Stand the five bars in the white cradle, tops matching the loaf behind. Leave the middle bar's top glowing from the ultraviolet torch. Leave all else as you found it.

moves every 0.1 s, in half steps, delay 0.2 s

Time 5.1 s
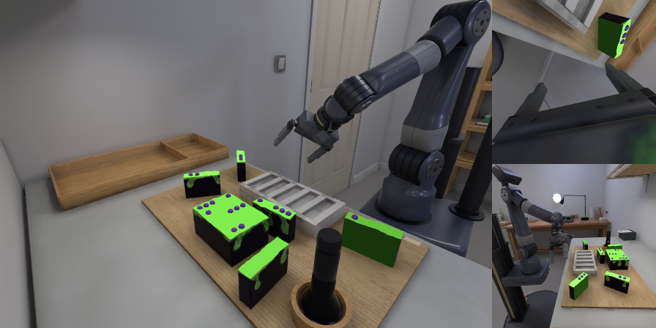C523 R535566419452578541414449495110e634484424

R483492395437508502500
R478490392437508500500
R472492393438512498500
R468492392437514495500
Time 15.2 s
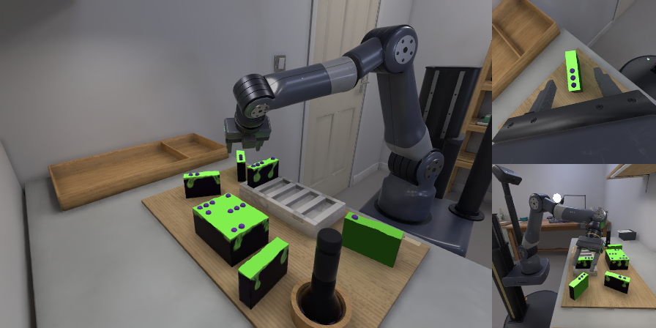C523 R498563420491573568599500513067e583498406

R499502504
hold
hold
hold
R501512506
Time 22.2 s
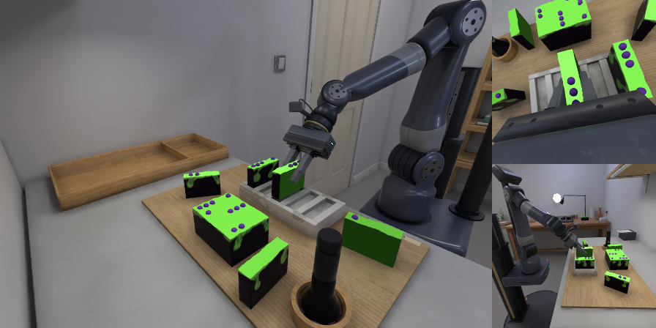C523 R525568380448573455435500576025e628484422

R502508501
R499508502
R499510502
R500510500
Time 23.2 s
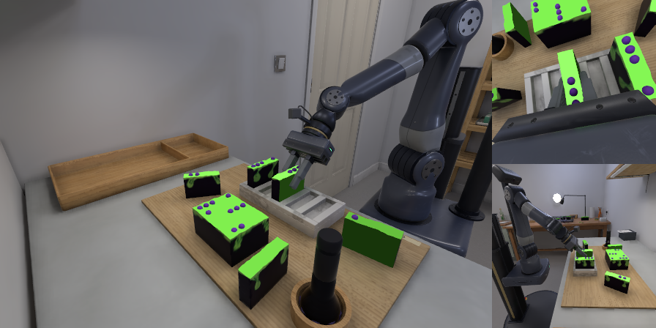C523 R525571380448573455435500576025e626484421

hold
R502498501500500500510
R502500501500500500506
hold
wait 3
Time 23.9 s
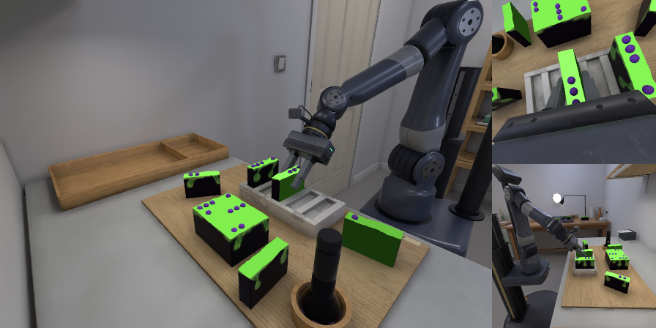C523 R525571380448573455435500576031e626484421

R500486500
R500470500
R501448498500502500500
R503430495500504500500
R513432485501516498500
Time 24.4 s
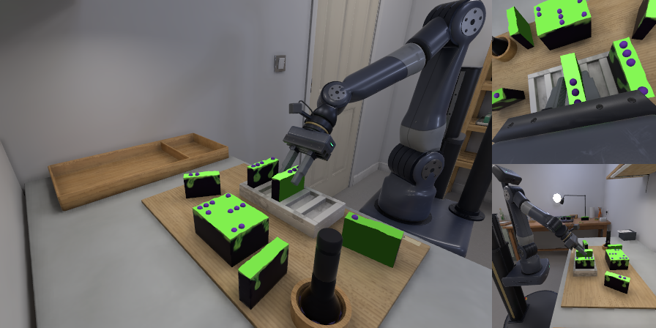C523 R525567380448573456435500576031e628484422

R522450472501528498518
R527474465500534500500
R528496463498536499500
R526506462500538497500
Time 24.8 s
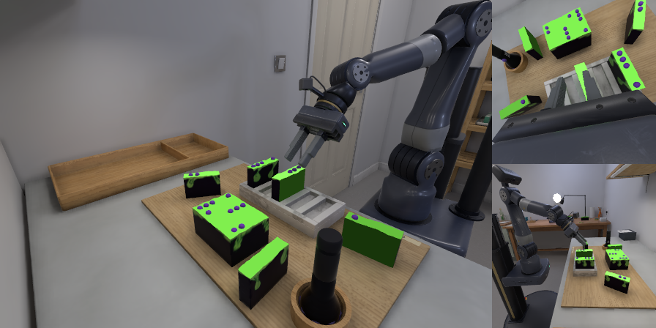C523 R528554376442573464447499585038e637484425

R529508462500540497500
R530512460500542500500
R533514460500544500500
R538516453498550499500
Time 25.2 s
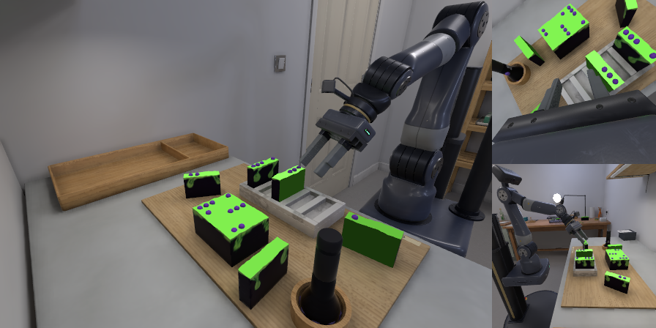C523 R535555367435574482473500596049e637484428

R546516442498558499500
R553520435498564499500
R557522432498566499500
R556522437500564497500
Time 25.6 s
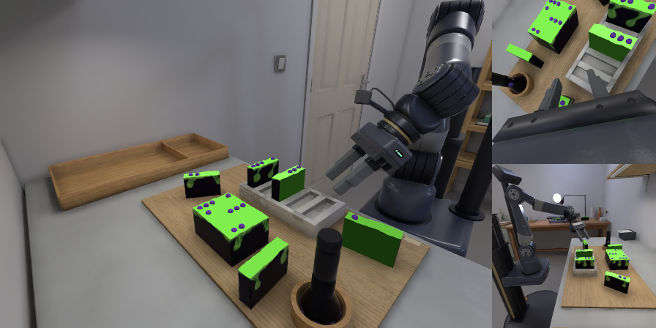C523 R545559355433574509512499599049e627484419

R553520442500560497500
R545516453498548499500
R531510470498532499500
R515504486498518499500
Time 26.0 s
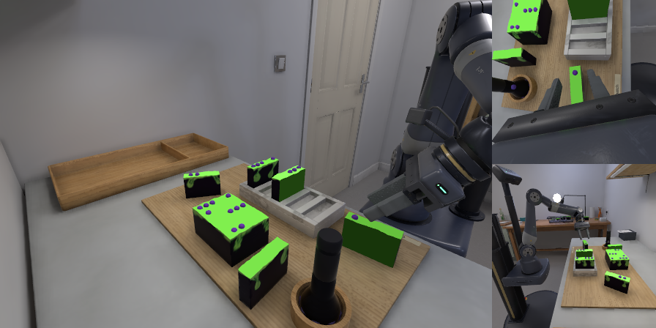C523 R557563341444574537555500583049e618488396

R505500496
hold
hold
R499500502
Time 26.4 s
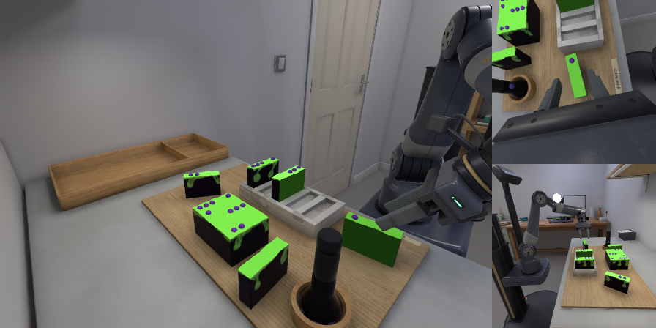C523 R560564338449575543565500576049e617491388

hold
hold
R498498503
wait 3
R495514507
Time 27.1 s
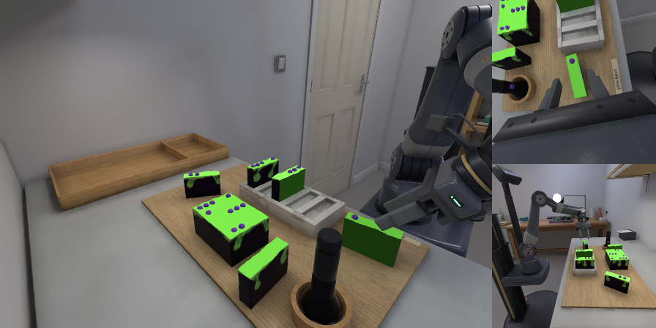C523 R560564338449575543565500576049e616491388

R490530510
R485544514
R484550516500500500484
R487544515
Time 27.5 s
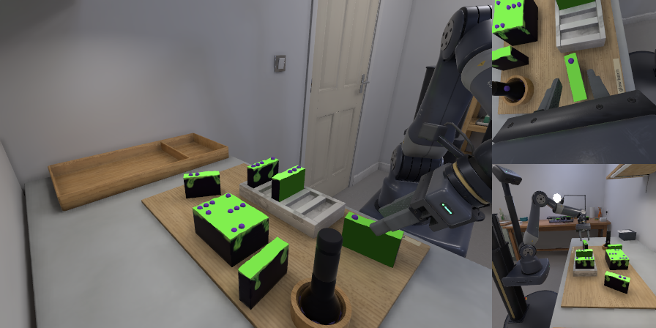C523 R558569339449575543565500576049e616491388

R490534510
R495518507
hold
hold
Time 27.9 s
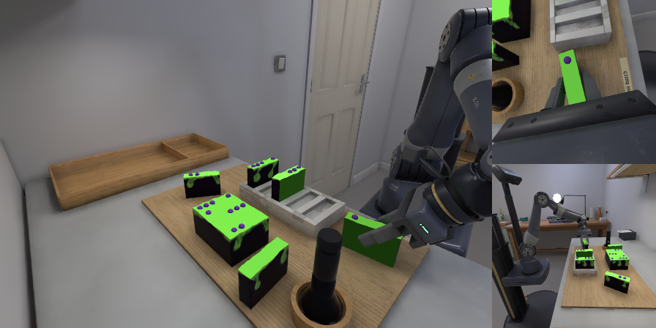C523 R556578342449575543564500576033e614493386

R499500502499500502488
hold
R500498503500500500500
hold
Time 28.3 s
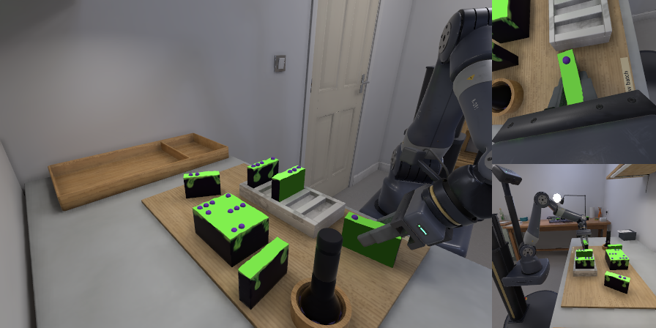C523 R555578342449574543564501576025e614493386

R500498500500500500494
hold
hold
R500498503
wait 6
R499486504500498500500
R496468509500494500500
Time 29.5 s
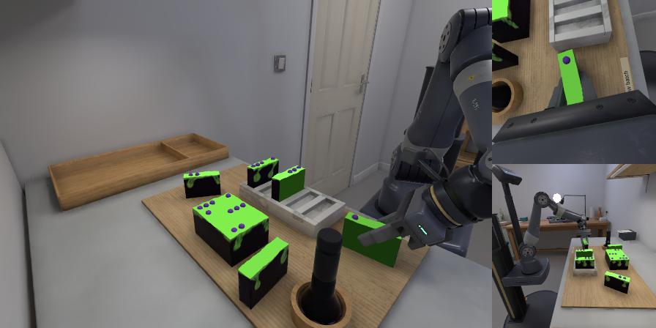C523 R556578342449574543564500576025e614493386

R482440522500484500500
R469416537500470500500
R454408556500456500500
R443416570500444500500
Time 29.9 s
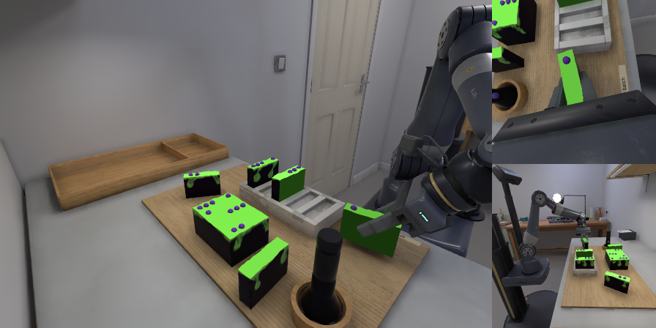C523 R554571344446574540560500580025e615490391

R438436574499436502500
R438456574500434500500
R445472569502440501500
R452480562502446501500
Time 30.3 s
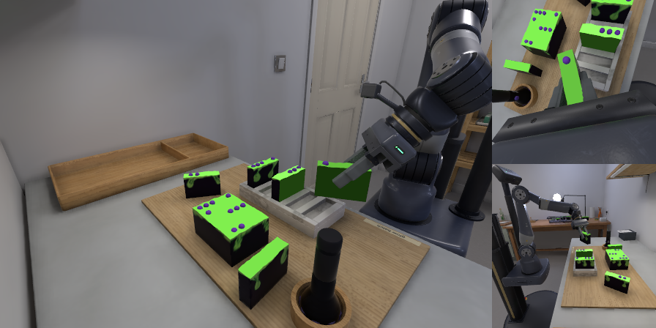C523 R542554357436575515524501597025e625484416

R457482555500450500500
R459482552500454500500
R463484550500456503500
R464492548500456503500
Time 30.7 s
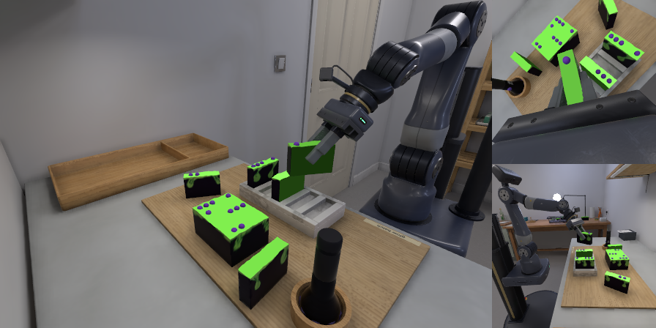C523 R531549371436575487481501598025e636484427

R464502548502458501500
R463512545503458502500
R469532537500464503500
R479556527500476503500
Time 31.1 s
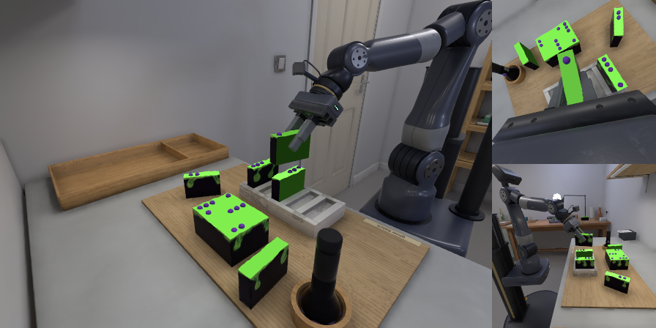C523 R523548382443575467451501587025e636484424

R491566513502488501500
R498564503
R502548501500498500500
R502530501
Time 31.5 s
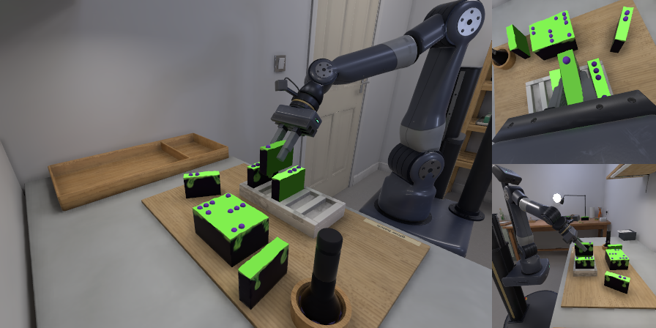C523 R518559388449575457436500576025e627484422

R502514501
hold
hold
hold
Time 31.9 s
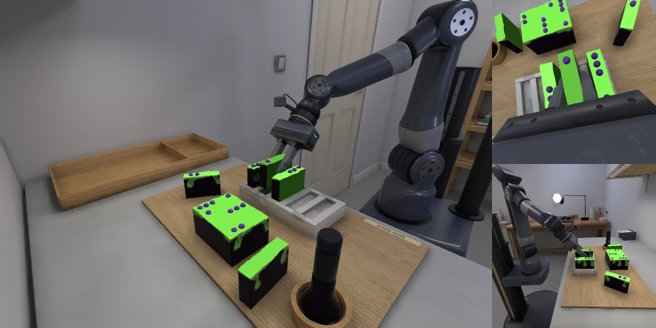C523 R518566389449575457435500576025e623484421

hold
hold
R500500497
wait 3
R499500502
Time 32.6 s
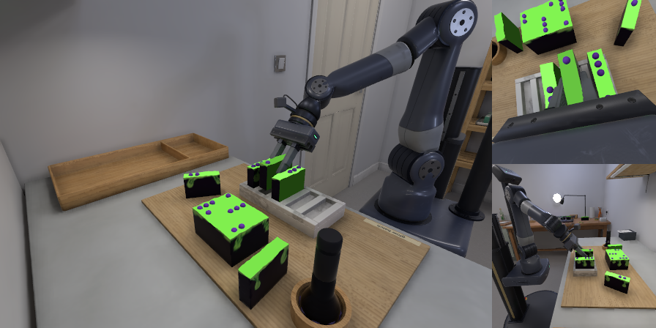C523 R518567388449575457435500576025e623484421

R499506502500500497500
R497510500
R497510500
R500508500
R502508501
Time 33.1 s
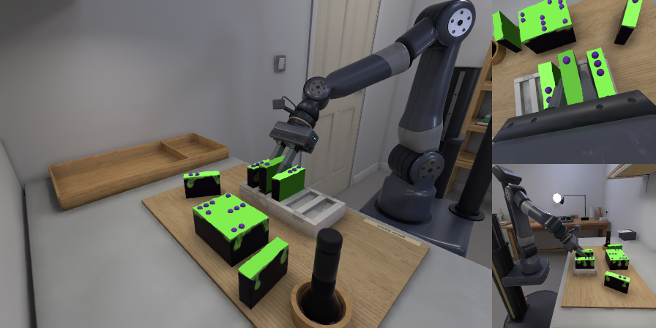C523 R517568388450575457435501576025e621484421

R500510500
R500510500
R500510500
R502508501
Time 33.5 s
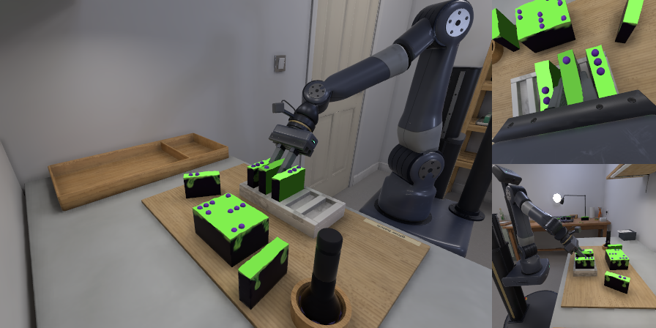C523 R517570388450575457435501576025e620484421

R502506501
R500504500
hold
hold
R500500500
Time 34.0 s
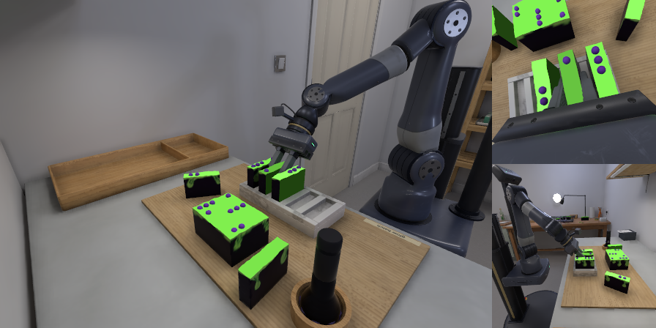C523 R517572388450575457435501576025e619484421

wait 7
R500500500500500500510
R500500500500500500504
hold
hold
hold
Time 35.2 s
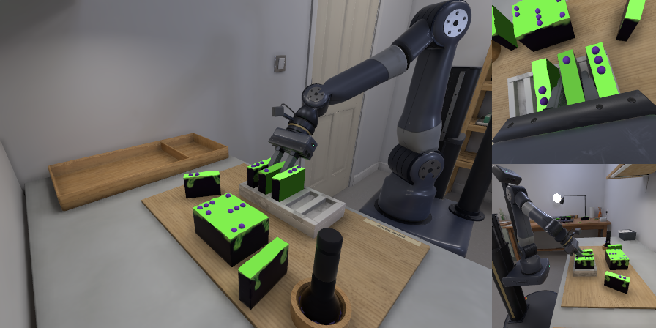C523 R517572388450575457435501576029e619484421

hold
R502490501
R502476501
R499452502500502500500
R492432501501504498500
R475434504502508497500
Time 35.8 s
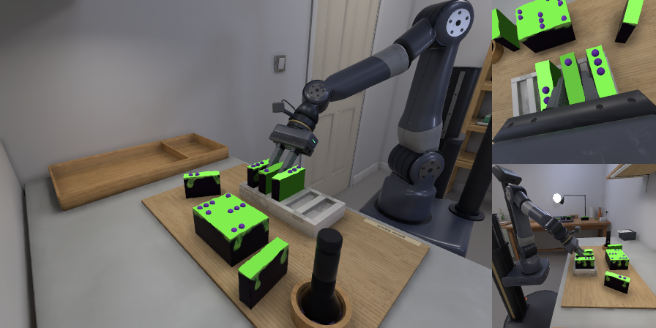C523 R517568388450575457435501576029e621484421

R452452510503516495520
R424482515506526492500
R401506519508534489500
R393524520506536487500
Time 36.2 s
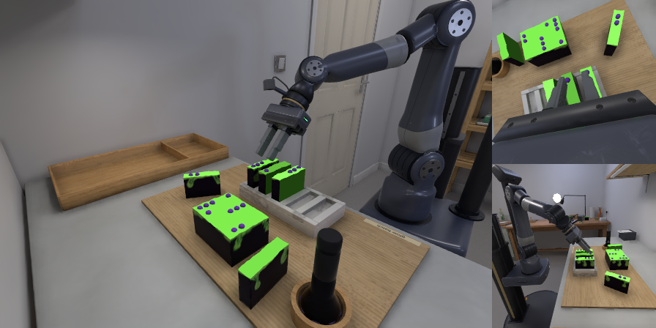C523 R509556390449578463443501582034e621484421

R392528522506538487500
R399528522505536489500
R411526519504532491500
R436518514503524492500
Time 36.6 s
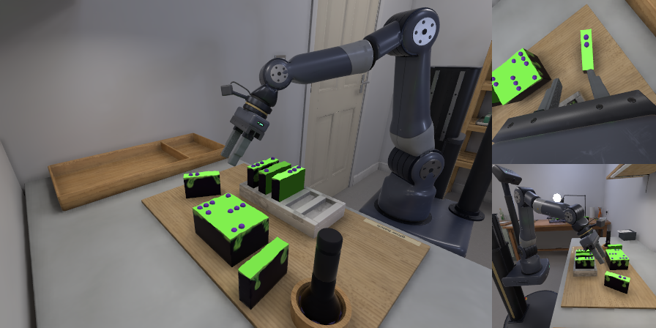C523 R486561394449584482467500594049e600489418

R463510508501514496500
R485502504500506500500
hold
hold
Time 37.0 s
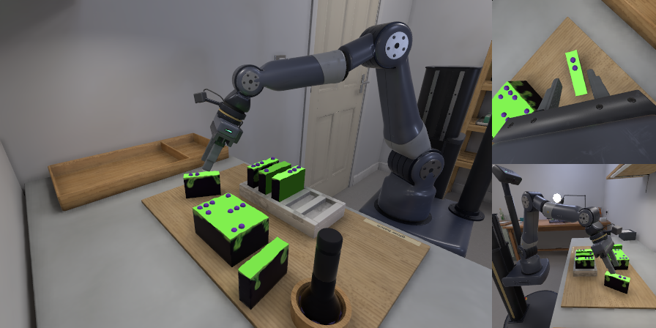C523 R474565396452587491481500598049e585495415

hold
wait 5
R497514500
R494530501
R490544500
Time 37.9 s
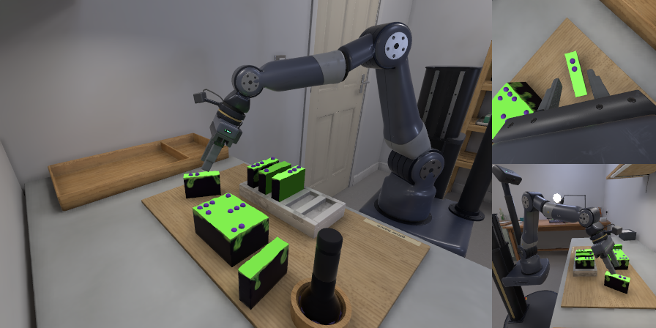C523 R474565396451587491482500598049e585495415

R487550501498502499484
R487546501
R492536501
R497518500
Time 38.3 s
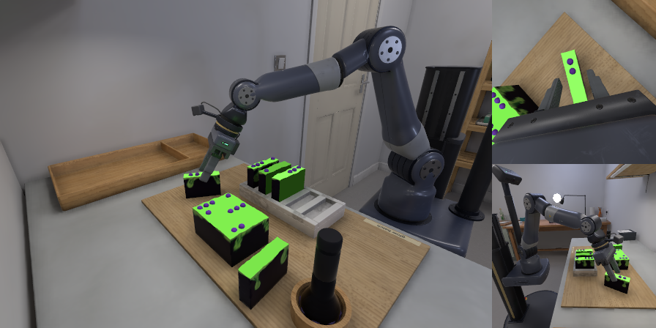C523 R472574396452587491482500598044e581498414

hold
hold
R503498500500500500488
hold
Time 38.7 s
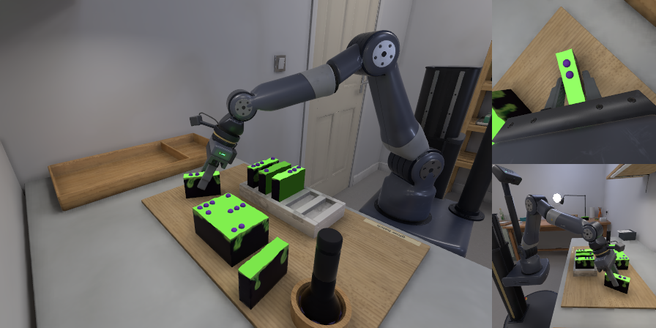C523 R470579396452587491482501598033e578499414

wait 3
R502500501500500500494
hold
hold
R502488501
R504472498
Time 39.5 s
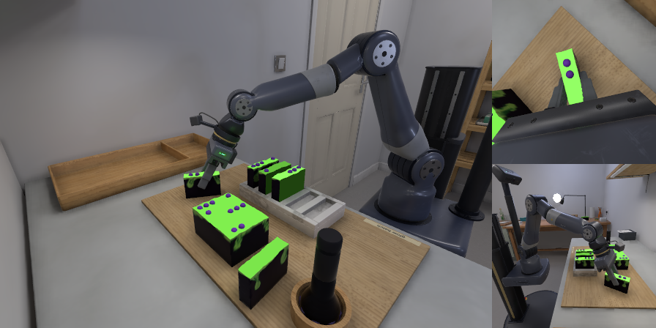C523 R470579396452587491482500598025e578499414

R519444491500496500500
R539422483500490500500
R565404470500486500500
R587396459500482500500
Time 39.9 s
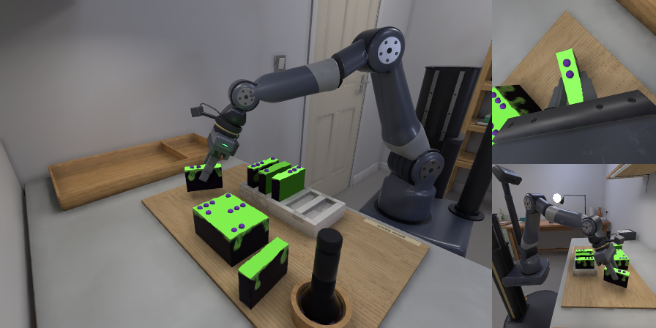C523 R473571395452587490480500598025e581498414

R600400455500478500500
R604412453500476500500
R608434451500476500500
R608458451500476500500
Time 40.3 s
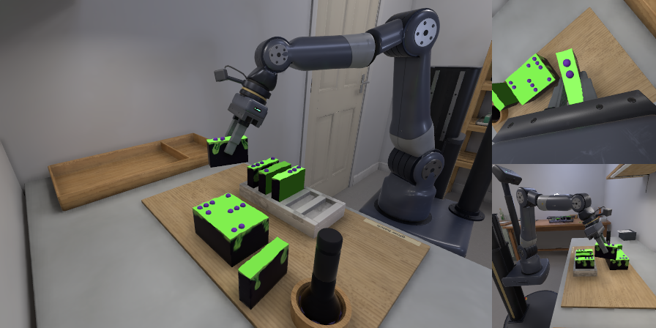C523 R492549386454587483467500594025e599489415

R605486451500476500500
R605508451500476500500
R605532451498476499500
R601550453498478499500
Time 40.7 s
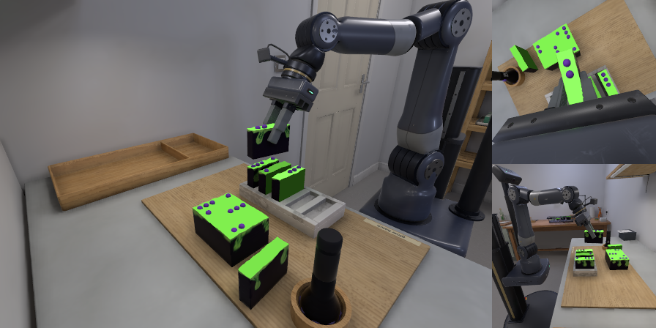C523 R515542375457587476450500587025e618485418

R586564460500480500500
R568572469501484498500
R543570481500490497500
R523564492
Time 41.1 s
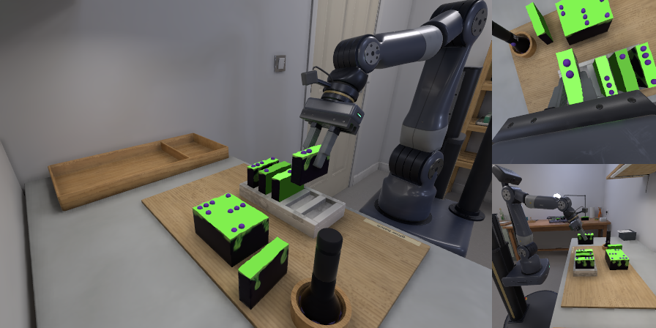C523 R535554366461587469437500578025e631484423

R510546497500498500500
R503526500
R499510502
hold
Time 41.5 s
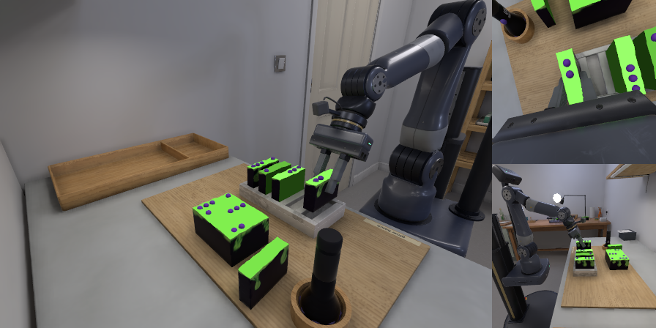C523 R540566364463587468434500576025e631484423

hold
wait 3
R497500500
hold
hold
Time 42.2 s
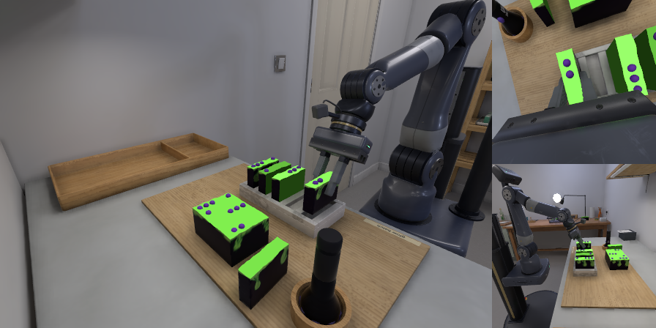C523 R540567364463587468434500576025e630484423

hold
R500500500
R500506500500502500500
R500510500
R500510500500502500500
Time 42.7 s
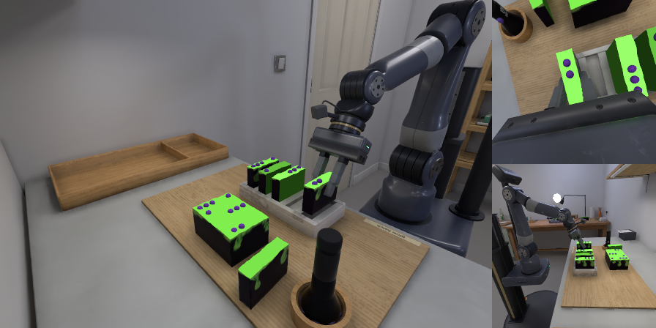C523 R540567364463587468435500576025e630484422

R500510500
R500510500
R499510502
R499510502
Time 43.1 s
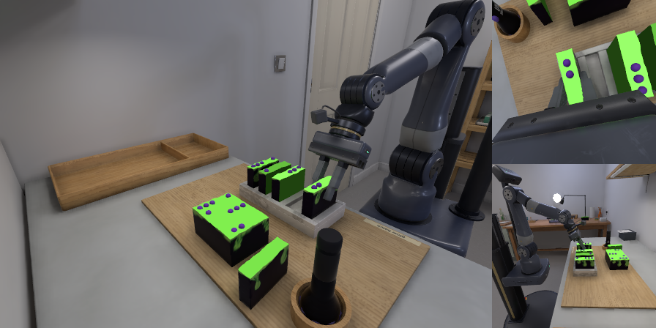C523 R540570364462587468436500576025e629484422

R500508500
R500508500
R500506500
R500508500
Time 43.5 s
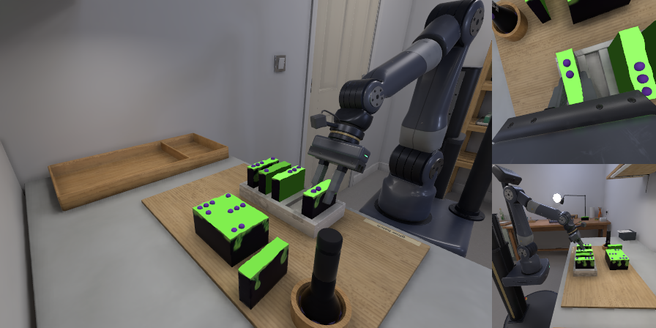C523 R540572364462587468436500576025e628484421

R500500500
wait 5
R500500500500500500510
R500500500500500500506
hold
hold
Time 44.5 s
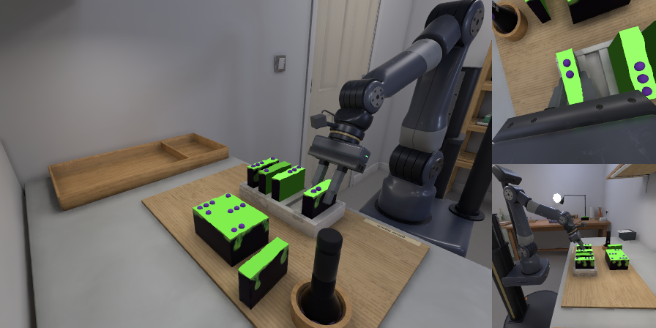C523 R540572364462587468436500576027e628484421

hold
hold
hold
hold
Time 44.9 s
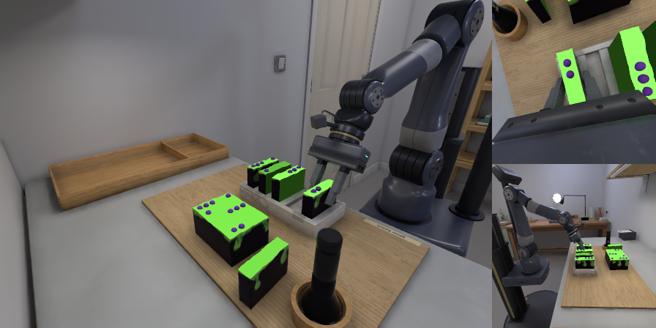C523 R540572364462587468436500576033e628484421

hold
R499486502
R500470500
R498450496
R489438488499498502500
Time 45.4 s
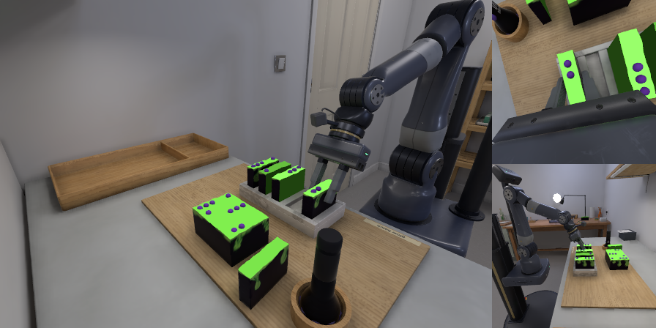C523 R540570364462587468436500576031e628484422

R472450466497496505500
R456472445493496507518
R439498423490494510500
R429510409488494514500
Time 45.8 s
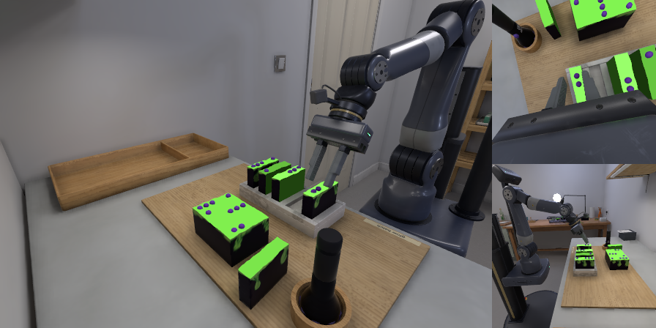C523 R536559358461585466434500575032e629484422

R423516400485494514500
R424516403485492514500
R429516409487492515500
R437512422488494514500
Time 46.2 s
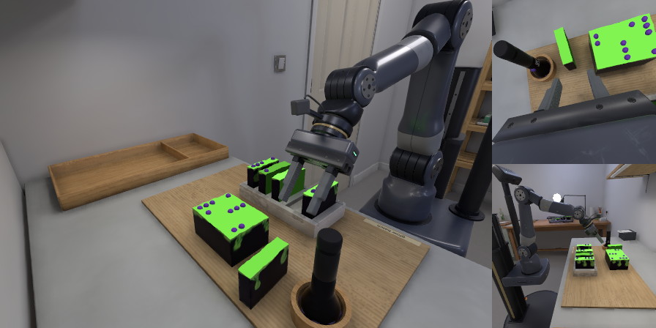C523 R520561338455578457431500572049e614486412

R457508443491496509500
R472506466494498505500
R488500486
hold
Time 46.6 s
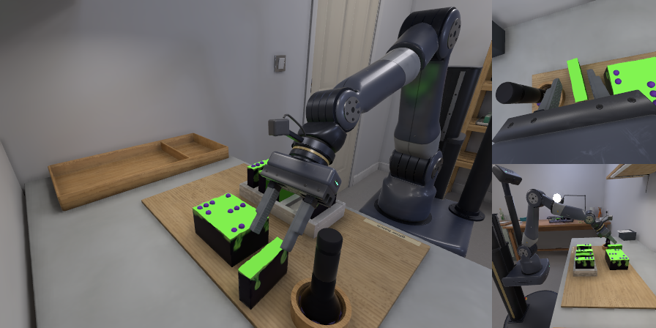C523 R509564323451572450428500569049e601491401

hold
hold
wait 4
R498514499
R492530494
